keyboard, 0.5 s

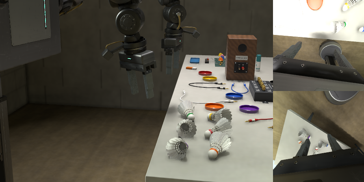R 17 290 1081, 16 99 7, -61 4 79, 60. L 142 300 1472, 0 100 0, -31 0 -95, 110. Base. Camera 1284, 0 26 97, 100 0 0

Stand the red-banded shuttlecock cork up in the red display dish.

R> d46 f14 w17 i13 e53
